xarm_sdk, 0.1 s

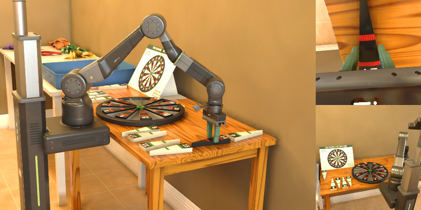R 532 -399 27, 0 0 -100, 0 100 0, 40. Base. Camera -553 -1919 700, 45 85 -28, 88 -47 2
arm.set_servo_cartesian([532.4, -399.1, 26.6, 179.9, -0.2, 179.7])
arm.set_gripper_position(309)
base.move(0.0, 0.0, 0.0)

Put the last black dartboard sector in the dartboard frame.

arm.set_servo_cartesian([532.2, -399.0, 40.6, 180.0, 0.1, 179.7])
arm.set_gripper_position(232)
